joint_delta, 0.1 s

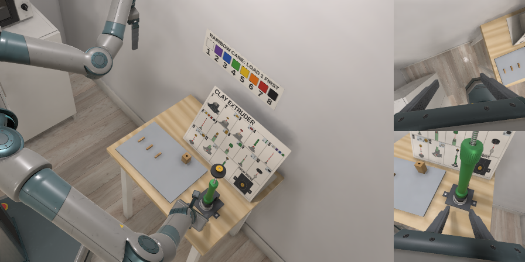R joints 74 65 -120 93 -135 14 -138, 615 -452 59, 53 22 -82, 39 -92 1, 59. L joints 66 -23 51 87 -64 -115 -50, 675 307 310, 0 0 -100, 0 -100 0, 128. Torso joints 811. Base. Camera 146 -857 1434, 39 44 -81, 85 -51 13

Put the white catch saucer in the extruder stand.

R542562475569513516469500 L500501500499500501501500 B500500500
